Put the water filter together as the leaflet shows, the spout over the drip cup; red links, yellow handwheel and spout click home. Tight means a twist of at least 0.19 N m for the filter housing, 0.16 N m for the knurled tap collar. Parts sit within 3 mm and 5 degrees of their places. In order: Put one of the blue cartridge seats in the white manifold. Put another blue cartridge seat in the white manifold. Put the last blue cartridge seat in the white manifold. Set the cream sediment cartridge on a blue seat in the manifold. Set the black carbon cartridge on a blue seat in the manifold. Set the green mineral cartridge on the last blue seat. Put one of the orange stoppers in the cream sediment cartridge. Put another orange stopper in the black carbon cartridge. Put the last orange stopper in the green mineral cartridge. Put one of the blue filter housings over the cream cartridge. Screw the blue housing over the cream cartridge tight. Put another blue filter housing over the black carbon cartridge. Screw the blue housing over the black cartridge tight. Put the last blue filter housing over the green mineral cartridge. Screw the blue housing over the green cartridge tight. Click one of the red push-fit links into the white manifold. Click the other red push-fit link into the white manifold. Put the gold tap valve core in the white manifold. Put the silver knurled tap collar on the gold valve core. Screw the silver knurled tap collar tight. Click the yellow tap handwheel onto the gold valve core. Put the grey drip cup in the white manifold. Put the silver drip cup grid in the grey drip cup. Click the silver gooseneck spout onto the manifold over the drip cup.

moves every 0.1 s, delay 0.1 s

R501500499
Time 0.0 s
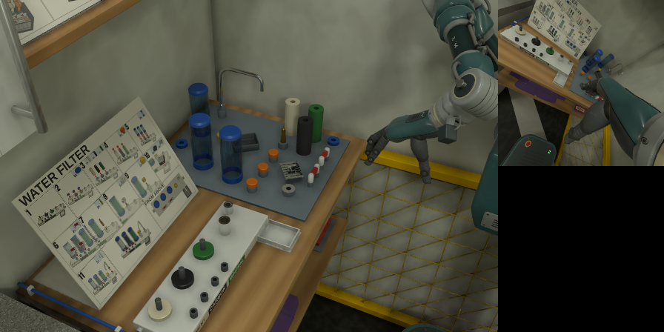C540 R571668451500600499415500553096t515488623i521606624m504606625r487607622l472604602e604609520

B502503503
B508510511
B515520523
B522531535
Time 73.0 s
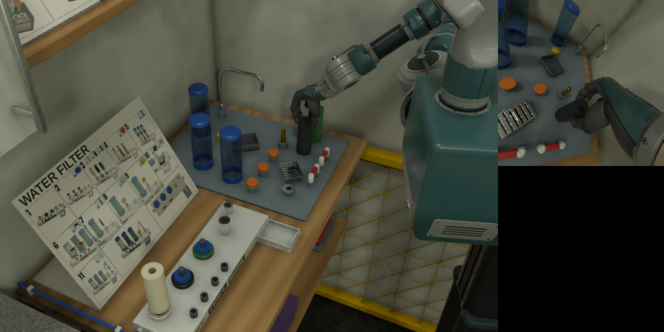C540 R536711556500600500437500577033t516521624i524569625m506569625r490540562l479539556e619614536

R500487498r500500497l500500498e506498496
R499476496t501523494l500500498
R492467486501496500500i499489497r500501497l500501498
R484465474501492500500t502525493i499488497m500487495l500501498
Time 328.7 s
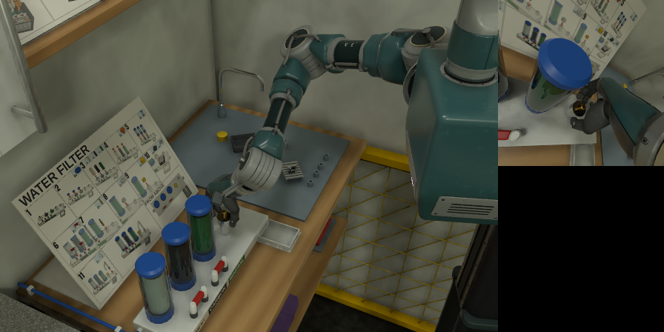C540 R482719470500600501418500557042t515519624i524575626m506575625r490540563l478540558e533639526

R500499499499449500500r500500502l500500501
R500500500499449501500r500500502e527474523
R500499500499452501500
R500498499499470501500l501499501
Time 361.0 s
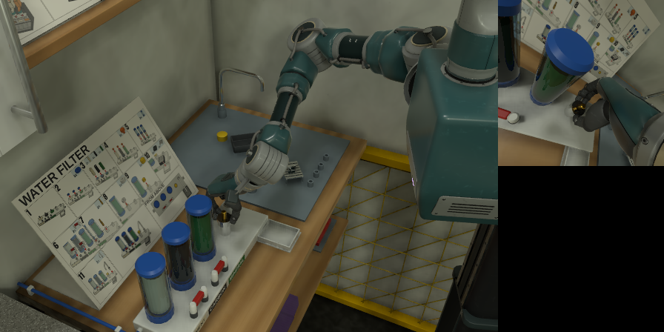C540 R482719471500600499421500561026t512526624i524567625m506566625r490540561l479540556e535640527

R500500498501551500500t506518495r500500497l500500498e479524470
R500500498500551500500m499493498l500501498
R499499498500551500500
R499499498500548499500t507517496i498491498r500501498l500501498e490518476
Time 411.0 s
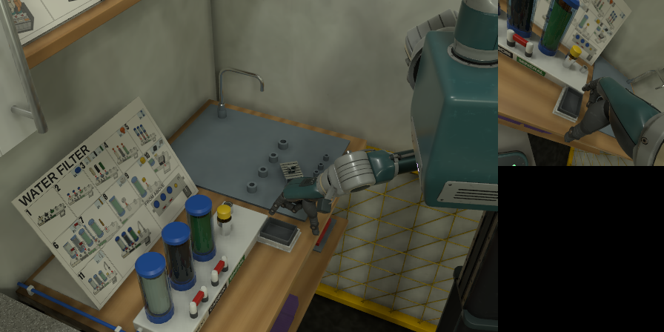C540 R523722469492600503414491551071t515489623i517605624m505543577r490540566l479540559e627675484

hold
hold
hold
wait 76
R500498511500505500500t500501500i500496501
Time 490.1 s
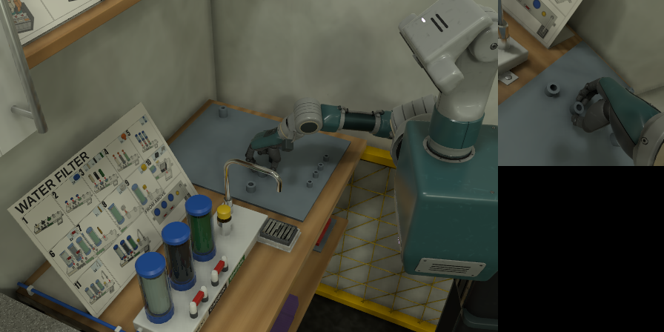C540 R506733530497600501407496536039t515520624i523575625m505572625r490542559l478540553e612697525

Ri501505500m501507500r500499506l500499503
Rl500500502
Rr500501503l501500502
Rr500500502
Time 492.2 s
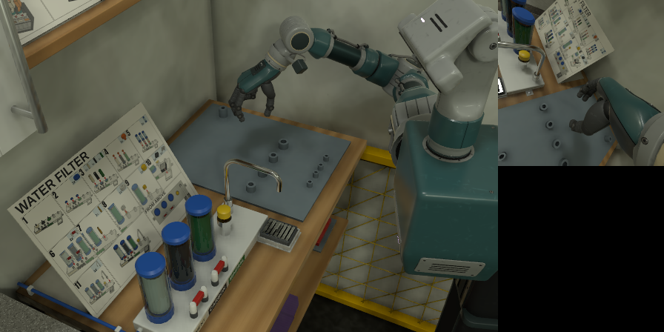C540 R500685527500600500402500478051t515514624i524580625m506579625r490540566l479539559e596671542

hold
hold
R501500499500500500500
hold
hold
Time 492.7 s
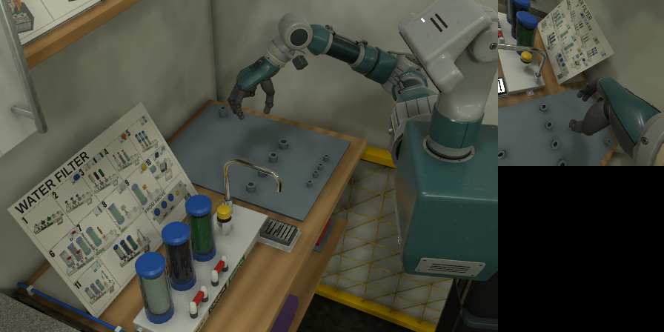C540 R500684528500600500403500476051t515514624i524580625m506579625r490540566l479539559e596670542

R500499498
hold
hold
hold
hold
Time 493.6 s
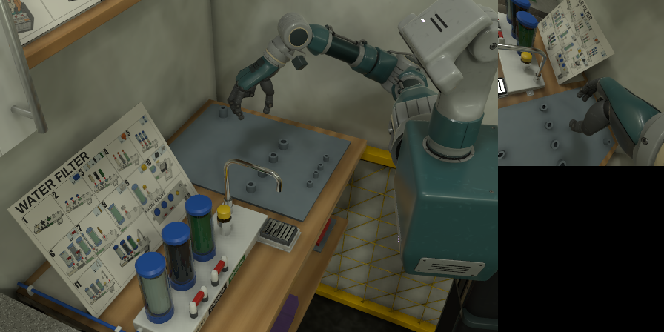C540 R499684527500600500403500477051t515514624i524580625m506579625r490540566l479539559e596670543

hold
hold
hold
hold
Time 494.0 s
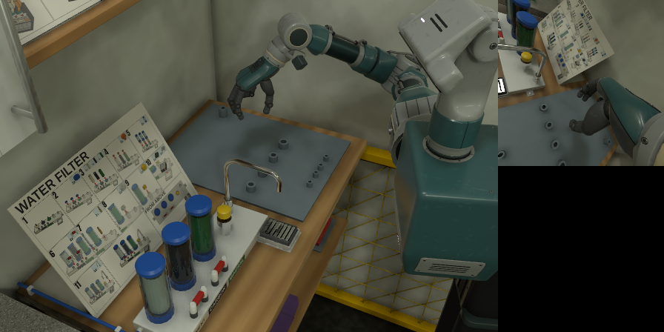C540 R499684527500600500403500477051t515514624i524580625m506579625r490540566l479539559e596670543

done
